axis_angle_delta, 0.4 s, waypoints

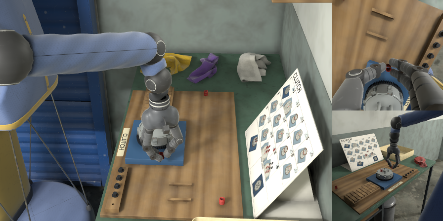R 710 -223 883, 1 1 -100, -90 -43 -1, 7, tips 0 -15 176, 15 12 176, -15 16 178. Base. Camera 1049 -1318 1805, -23 80 -56, 96 26 -3

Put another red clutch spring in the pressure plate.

position: -2.0 2.8 4.5; rotation: -0.01 0.00 -1.00 30.3; gripper: 0.0; thumb: 0.0 0.4 -0.1; index: 0.0 0.0 0.0; middle: 0.0 -0.6 -0.2
base: 0.0 0.0 0.0
